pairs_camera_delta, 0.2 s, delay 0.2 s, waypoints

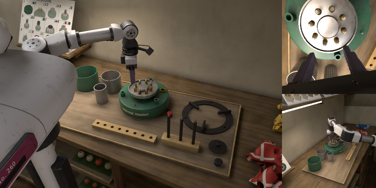R -37 -80 1139, 5 80 59, 4 59 -81, 58. Base. Camera 779, -5 -80 -60

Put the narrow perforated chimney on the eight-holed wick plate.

position x=-90 y=-10 z=+5 rotation rx=-0.6 ry=-3.3 rz=-2.2 | base forward=+0 left=+0 turn_left=+0.0
